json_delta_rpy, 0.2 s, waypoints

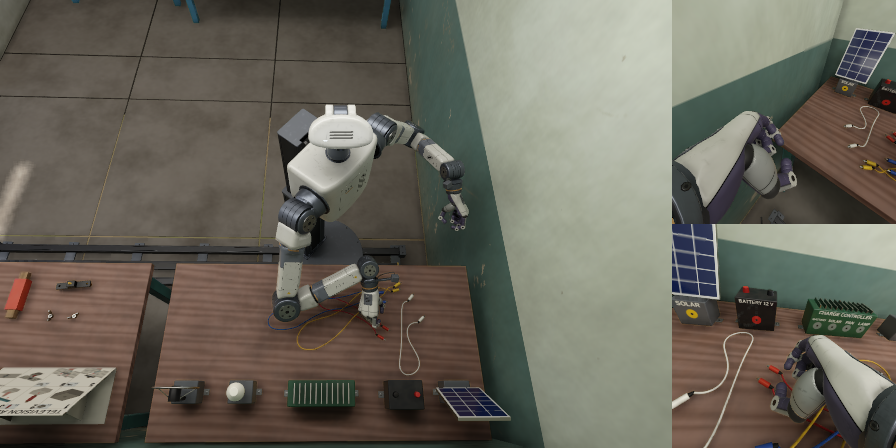R 466 -234 79, 49 7 -87, 33 -94 11, 11, tips 18 28 106, 18 65 108, 6 44 74, -10 40 66, -21 39 60. L 463 195 179, 2 -62 -78, -100 -4 0, 11, tips 17 -29 106, 18 -65 108, 6 -43 74, -10 -40 66, -22 -39 60. Base. Camera 458 -576 1518, -23 34 -91, 78 62 4

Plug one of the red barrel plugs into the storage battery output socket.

{"right": {"position": {"x": 3.4, "y": -2.0, "z": -20.7}, "rotation": {"roll": -1.2, "pitch": 0.8, "yaw": -8.3}, "thumb": {"thumb_x": 0.0, "thumb_y": -0.1, "thumb_z": 0.6}, "index": {"index_x": -0.2, "index_y": -0.1, "index_z": 0.3}, "middle": {"middle_x": 0.4, "middle_y": 0.0, "middle_z": -0.2}, "ring": {"ring_x": 0.0, "ring_y": 0.2, "ring_z": 0.0}, "little": {"little_x": 0.1, "little_y": 0.7, "little_z": -0.4}}, "left": {"position": {"x": 0.1, "y": 0.2, "z": 0.1}, "rotation": {"roll": -0.2, "pitch": 0.0, "yaw": -0.1}, "thumb": {"thumb_x": 0.0, "thumb_y": 0.7, "thumb_z": 0.0}, "index": {"index_x": -0.3, "index_y": -0.1, "index_z": -0.4}, "middle": {"middle_x": 0.0, "middle_y": -0.1, "middle_z": -0.4}, "ring": {"ring_x": -0.3, "ring_y": -0.1, "ring_z": 0.2}, "little": {"little_x": 0.7, "little_y": 0.0, "little_z": -0.2}}, "base": {"forward": -0.1, "left": 0.0, "turn_left": 0.0}}
